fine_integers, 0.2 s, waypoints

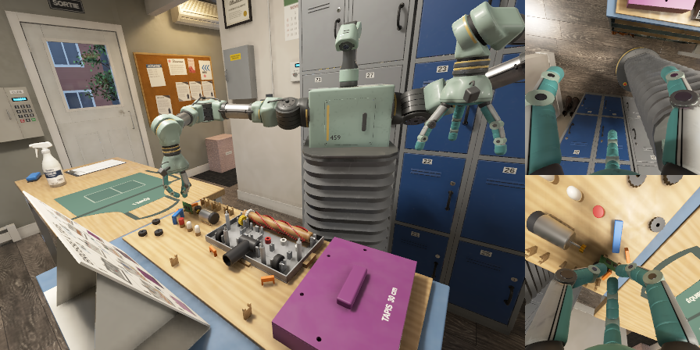R 293 -588 102, -1 1 -100, -37 -93 -1, 14, tips 0 -18 146, 12 7 145, -12 7 145. L 343 223 288, 0 0 -100, 21 -98 0, 142, tips 0 82 147, 71 -41 147, -71 -41 147. Base. Camera 1006 -72 445, -91 -25 -34, -24 97 -7
29338,-58754,10193,-30742,5853,217,1381,0,-1805,14585,1159,668,14540,-1152,662,14528,34323,22336,28765,-31225,-3328,-30,14210,0,8201,14657,7110,-4105,14652,-7110,-4103,14653,0,0,0

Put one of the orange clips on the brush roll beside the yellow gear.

28769,-62416,7383,-31223,3190,-26,1659,0,-1718,14618,1468,877,14637,-1556,874,14622,34342,22329,28755,-31222,-3327,-24,14210,0,8202,14656,7110,-4105,14652,-7110,-4103,14653,-3,6,3
